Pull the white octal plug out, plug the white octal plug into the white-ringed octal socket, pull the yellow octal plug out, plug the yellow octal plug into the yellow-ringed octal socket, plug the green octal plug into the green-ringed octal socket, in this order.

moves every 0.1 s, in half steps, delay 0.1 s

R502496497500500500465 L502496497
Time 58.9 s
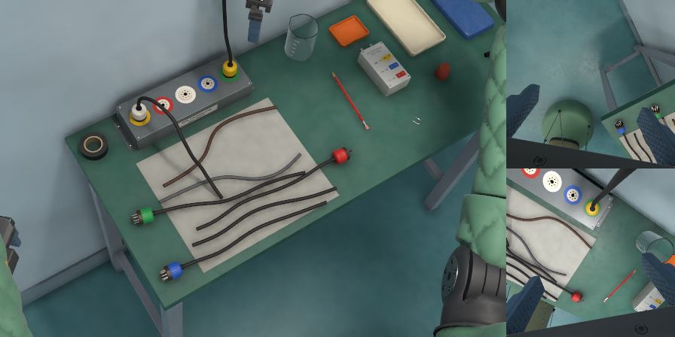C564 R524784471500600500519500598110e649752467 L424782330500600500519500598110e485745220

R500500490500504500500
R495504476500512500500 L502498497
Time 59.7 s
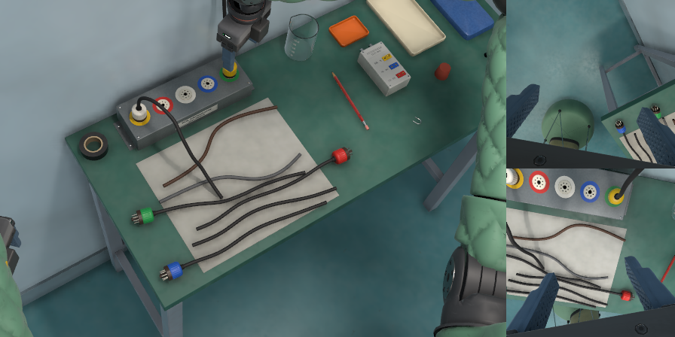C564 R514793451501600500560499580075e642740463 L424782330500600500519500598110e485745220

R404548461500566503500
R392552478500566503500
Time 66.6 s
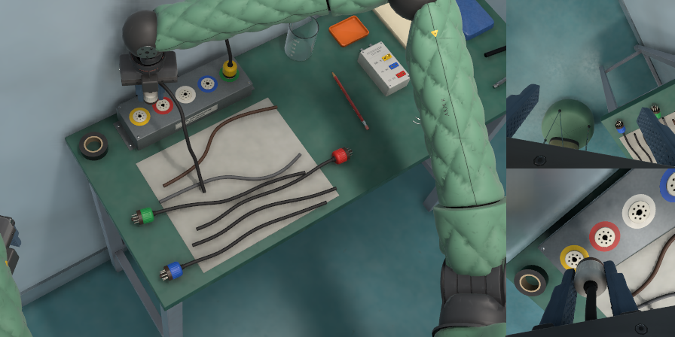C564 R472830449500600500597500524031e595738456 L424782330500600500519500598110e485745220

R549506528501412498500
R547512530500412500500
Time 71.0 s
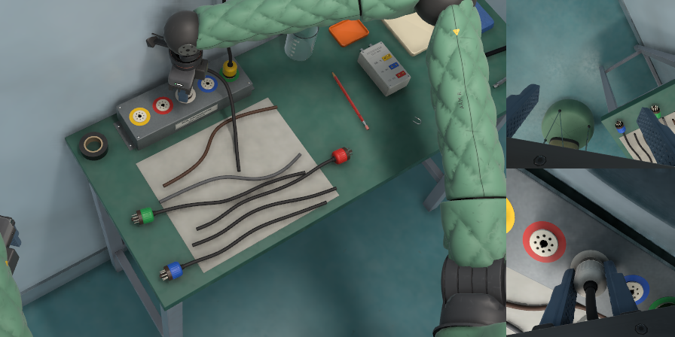C564 R488844461500600500519500598031e612757469 L424782330500600500519500598110e485745220

hold
hold
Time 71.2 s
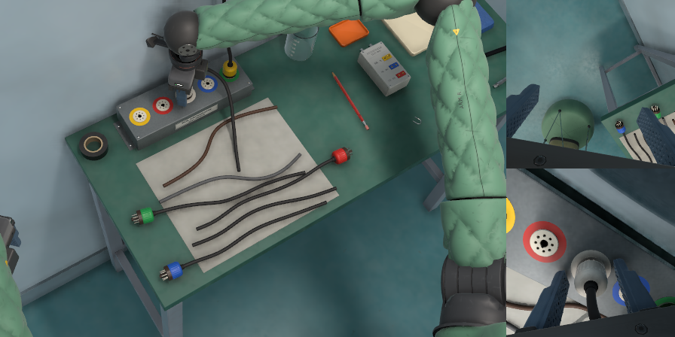C564 R488844461500600500519500598060e612757469 L424782330500600500519500598110e485745220

R503494500500502500500
R504486498500506500500
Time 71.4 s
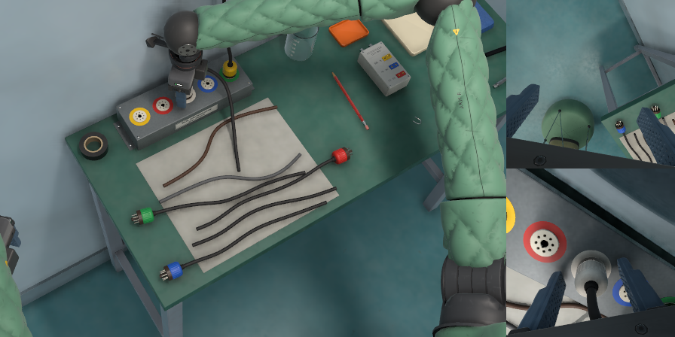C564 R488844461500600500519500598060e612757469 L424782330500600500519500598110e485745220

R504478495500516500500
R504474495500534500500
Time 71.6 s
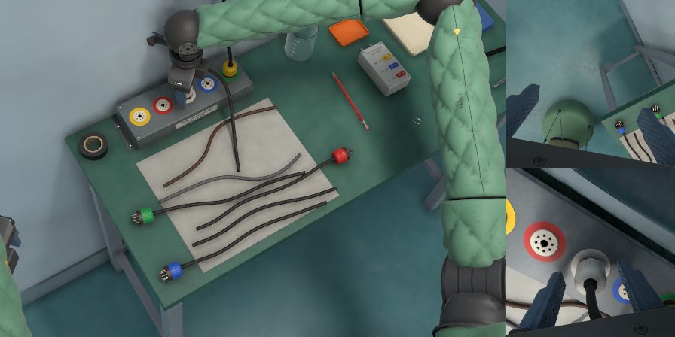C564 R488843461500600500522500598060e612757469 L424782330500600500519500598110e485745220

R504472495500554500500
R505474494500572500500
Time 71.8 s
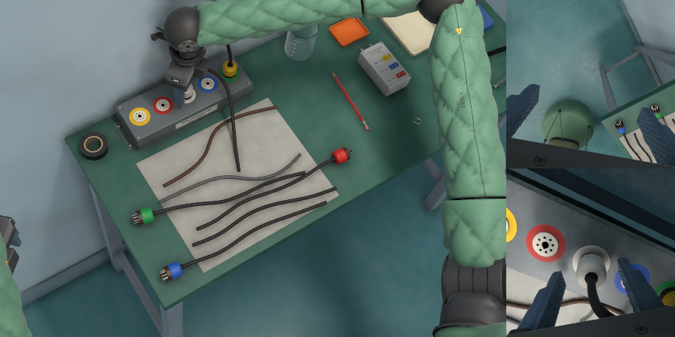C564 R488840461500600500537500593060e613756469 L424782330500600500519500598110e485745220

R503476492500584500500
R506478492500592500500
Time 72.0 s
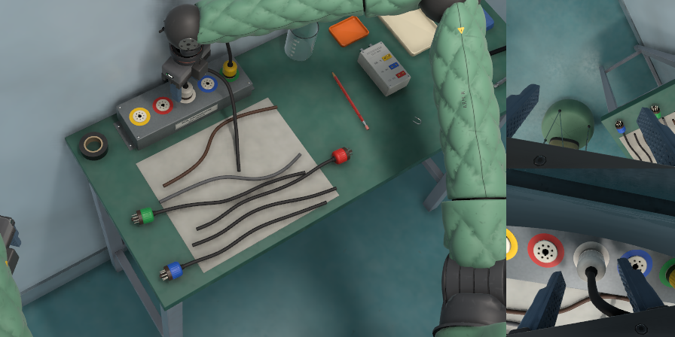C564 R489838461500600500561500579060e613753468 L424782330500600500519500598110e485745220

R506478492500594500500
R508480493500592500500
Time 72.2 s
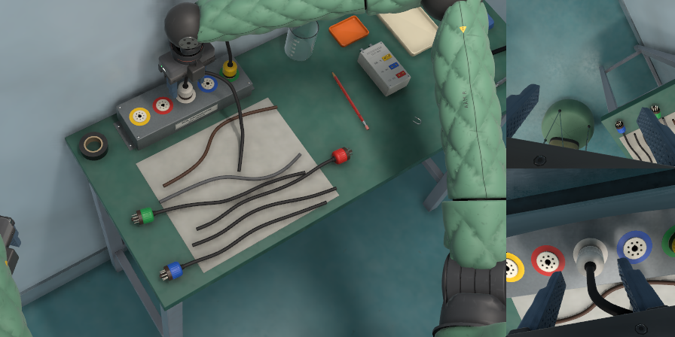C564 R489836460500600500584500554060e613750467 L424782330500600500519500598110e485745220

R505480494500592500500
R506480492500592500500
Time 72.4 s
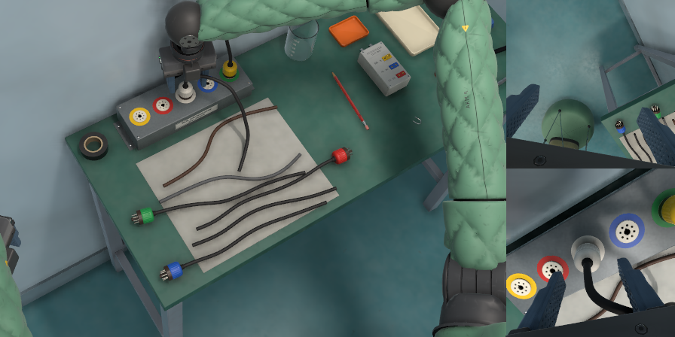C564 R489835460500600500597500522059e613747465 L424782330500600500519500598110e485745220

R506476492500590500500
R507468490500580500500
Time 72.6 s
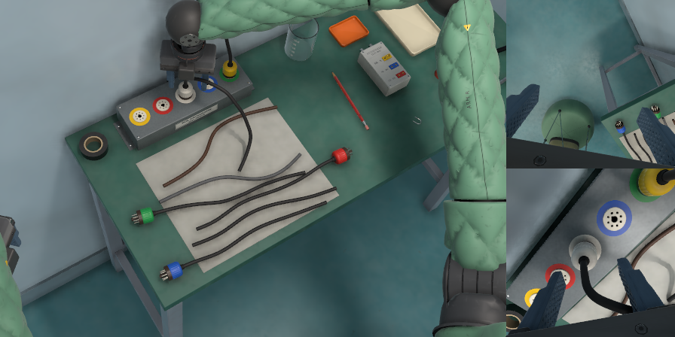C564 R490833459500600500599500489059e613743463 L424782330500600500519500598110e485745220

R509458492500560500500
R518448499500530500500
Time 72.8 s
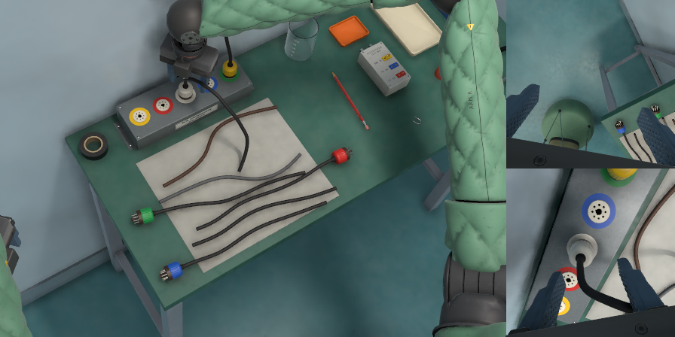C564 R490830458500600500593500462059e613739461 L424782330500600500519500598110e485745220

R531444508500504500500e519502504
R552458524500478500500
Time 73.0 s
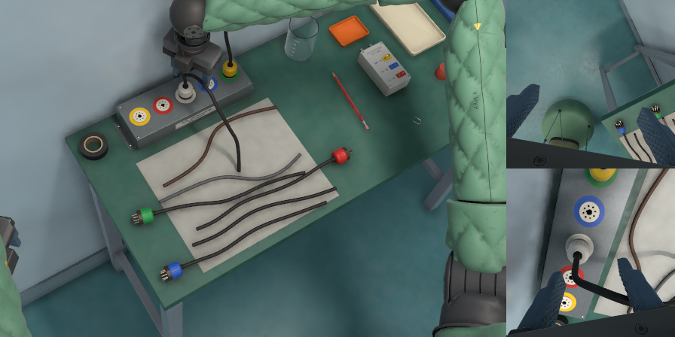C564 R491826458500600500589500455060e615737460 L424782330500600500519500598110e485745220

R569478538500464500500
R574502545501464498500
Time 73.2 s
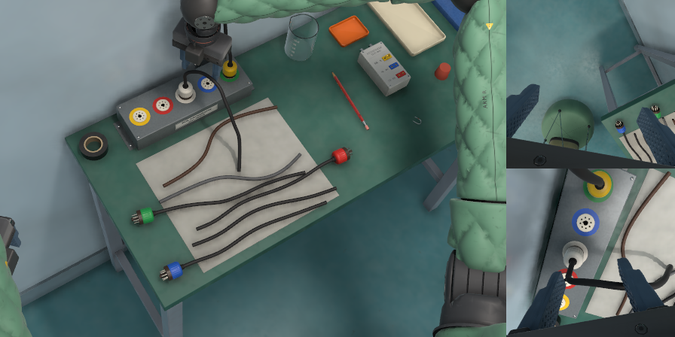C564 R498821462499600500593500464060e622739462 L424782330500600500519500598110e485745220

R567516540501474498500
R547520527501486498500
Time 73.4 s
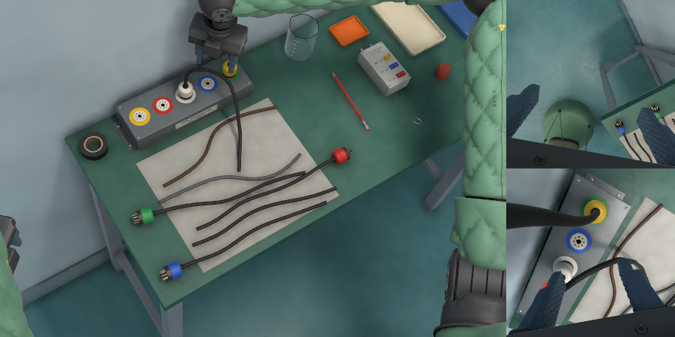C564 R506822467500600500597500476060e630745466 L424781330500600500519500598110e485745220

R529516514501492498500
R515508504
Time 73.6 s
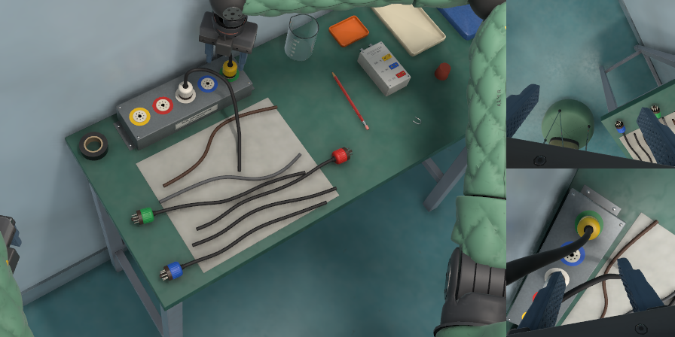C564 R510824470500600500598500480060e636751468 L424782330500600500519500598110e485745220

hold
L502496497
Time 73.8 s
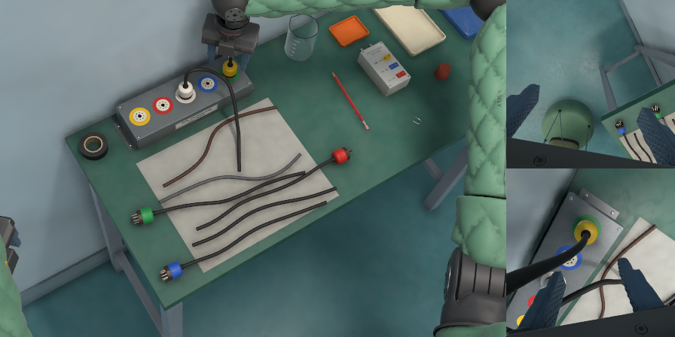C564 R510825470500600500598500481060e637752469 L424782330500600500519500598110e485745220

hold
hold
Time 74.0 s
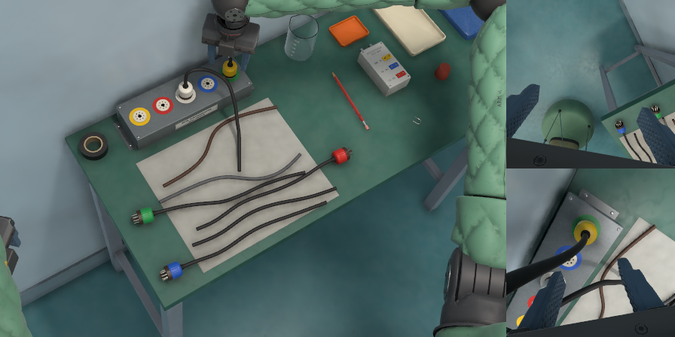C564 R511825470500600500598500481060e637752469 L424782330500600500519500598110e485745220

R503496500500500500488
R503504502 L502498497
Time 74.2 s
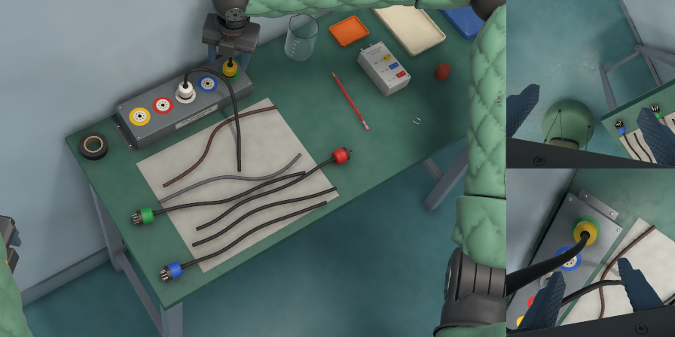C564 R511825470500600500598500481060e637752469 L424782330500600500519500598110e485745220

R506514509
R507528520
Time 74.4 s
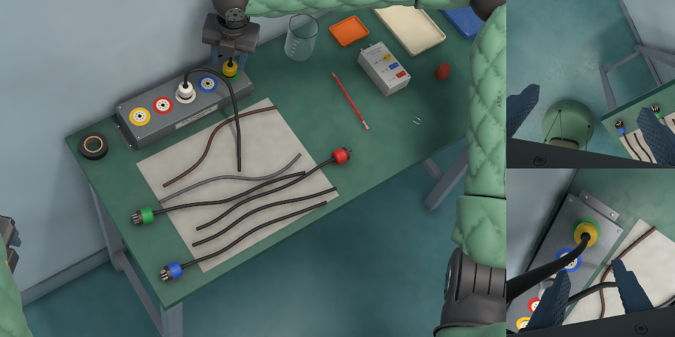C564 R511826471500600500598500481048e637752469 L424782330500600500519500598110e485745220

R509540529
R508548526
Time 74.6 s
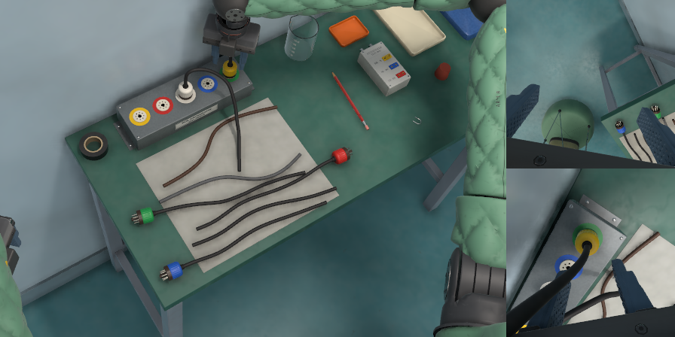C564 R511830473500600500598500481048e637754469 L424782330500600500519500598110e485745220

R507548520
R506542509
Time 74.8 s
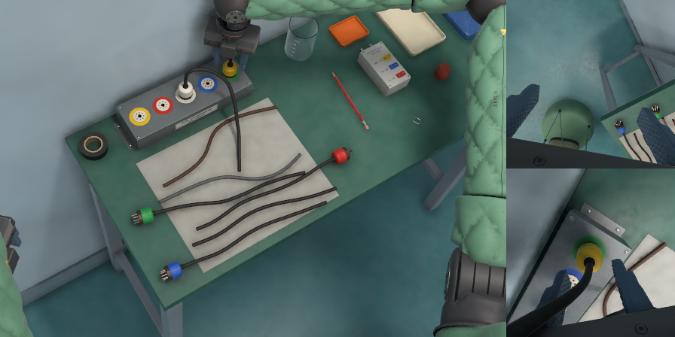C564 R512836476500600500598500481048e637757470 L424782331500600500519500598110e485745220

R505536504
R503524500
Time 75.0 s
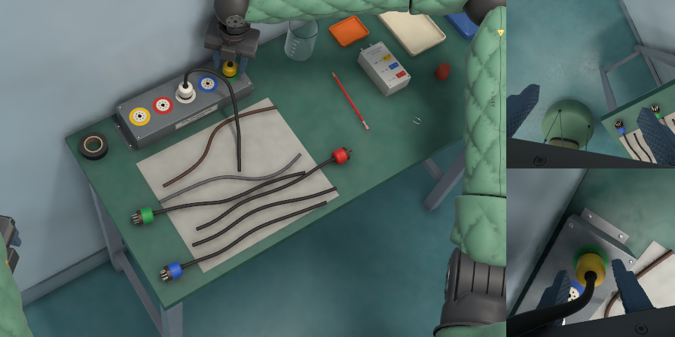C564 R512841477500600500598500481048e637759471 L424782330500600500519500598110e485745220

R504514498
R504506498 L502496497
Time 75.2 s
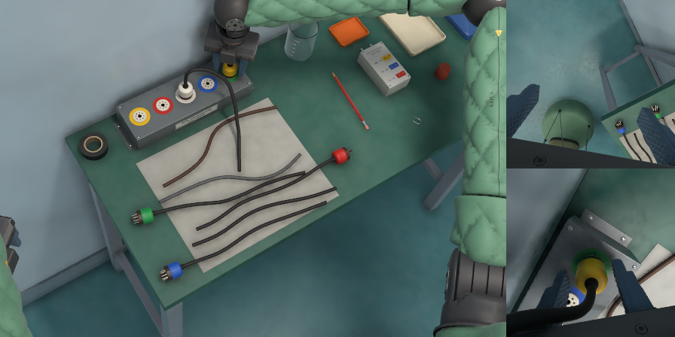C564 R512843478500600500598500481048e636760471 L424782330500600500519500598110e485745220

hold
hold
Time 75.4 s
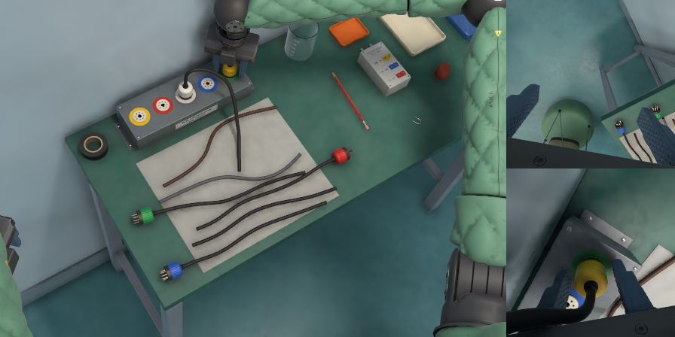C564 R512844478500600500598500481048e636761472 L424782330500600500519500598110e485745220

hold
hold
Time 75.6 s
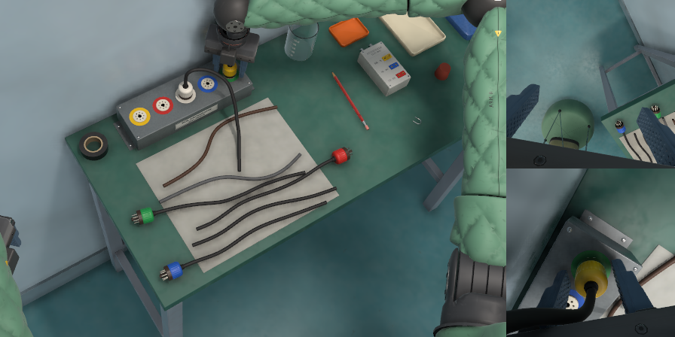C564 R512844478500600500598500481048e636761472 L424782330500600500519500598110e485745220

R502498497499500502460
R504498498499500502460
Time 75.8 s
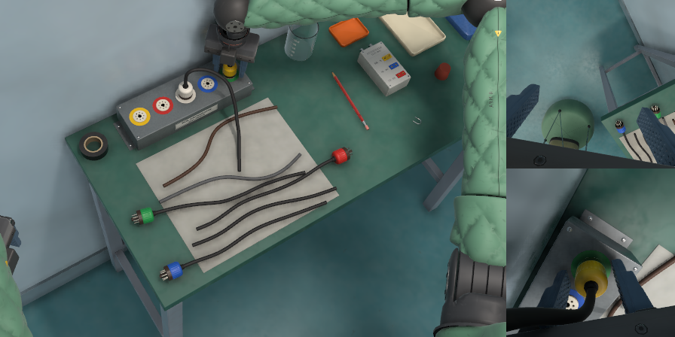C564 R512844478500600500598500481048e636761472 L424782330500600500519500598110e485745220

R504496498500500500460
R504496498500500500469
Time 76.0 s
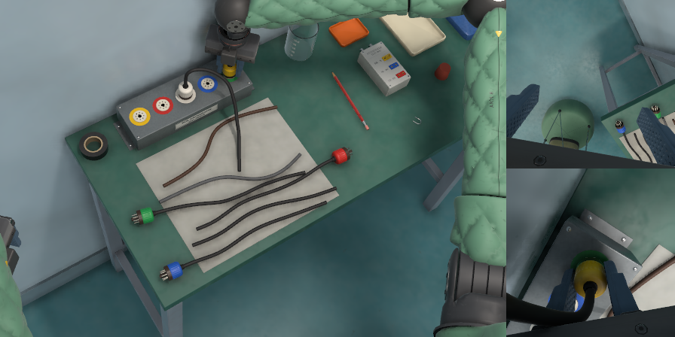C564 R512844478500600500598500481031e637761472 L424782330500600500519500598110e485745220

R502494497
R504488498
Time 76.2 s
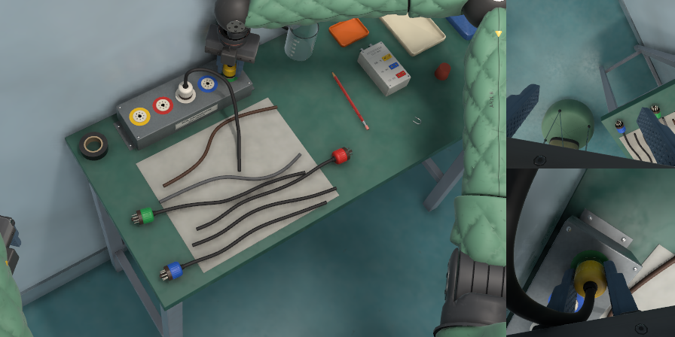C564 R512844478500600500598500481031e637761472 L424782330500600500519500598110e485745220

R504480498
R504468498
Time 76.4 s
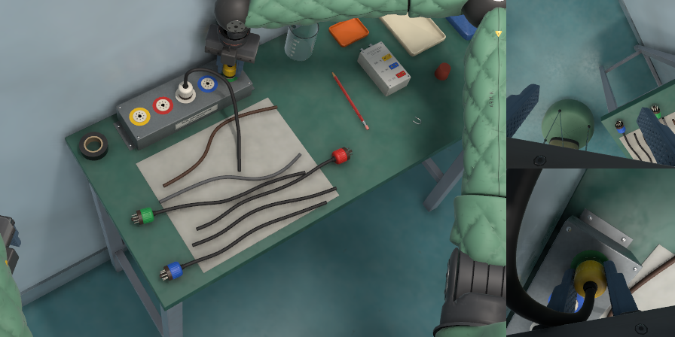C564 R512844478500600500598500481031e637761472 L424782330500600500519500598110e485745220

R502454497
R502434497
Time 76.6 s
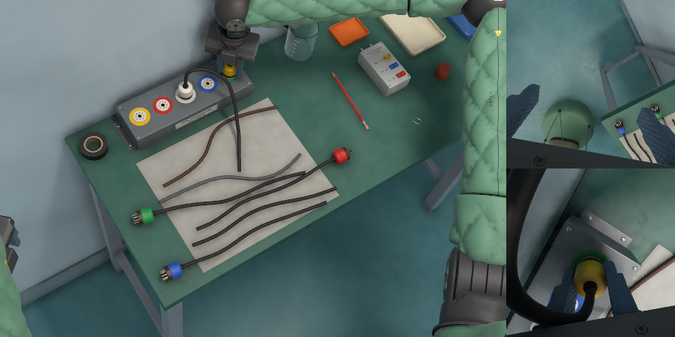C564 R512843478500600499598500481031e637761472 L423782331500600500519500598110e485745220

R502420497
R504442498
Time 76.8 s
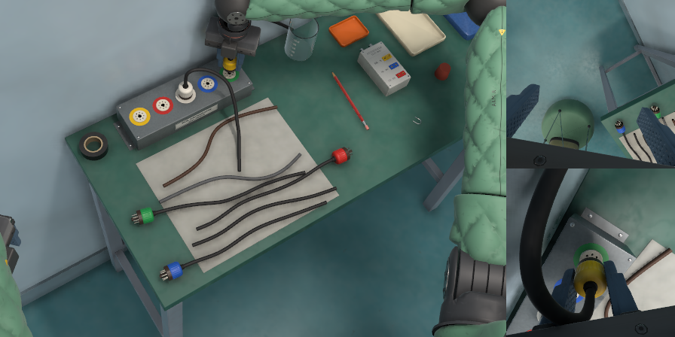C564 R512836477499600500598500481031e638759471 L424781330500600500519500598110e485745219

R502462501 L500502500
R502482501
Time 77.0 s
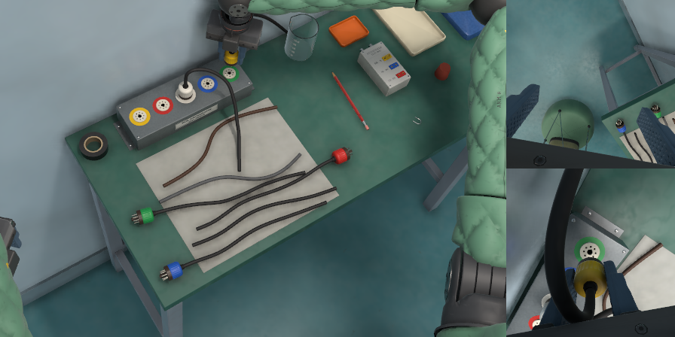C564 R512830477499600500598501481031e639757470 L424781330500600500519500598110e485745219

R503492500
hold
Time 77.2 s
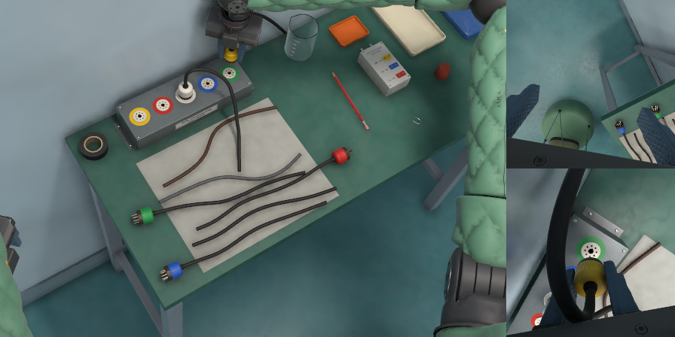C564 R512829478500600499598500481031e639756470 L424782331500600500519500598110e485745220

hold
hold
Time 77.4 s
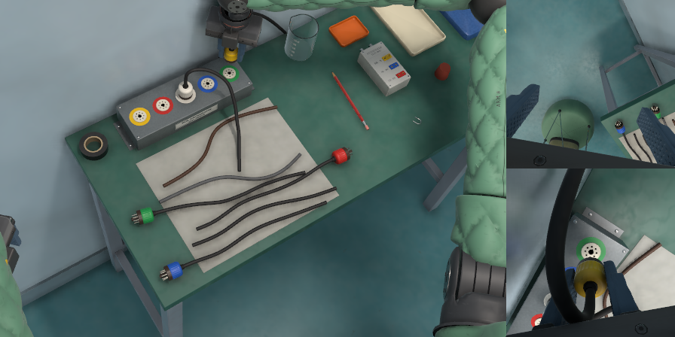C564 R512829478500600499598500481031e639757470 L424782331500600500519500598110e485745220

hold
R501496498
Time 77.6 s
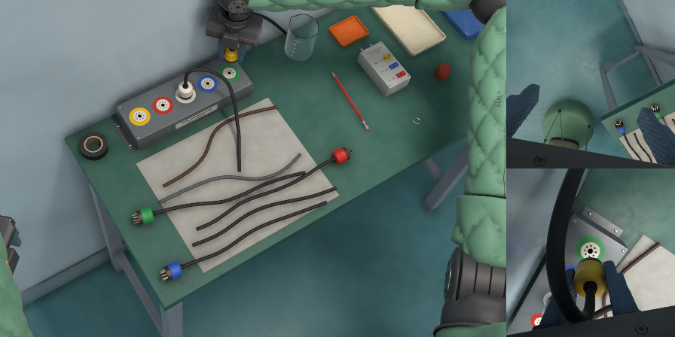C564 R512829477500600500598500481031e639756470 L424781330500600500519500598110e485745220

R500492497500492500500
R500488493500480500500
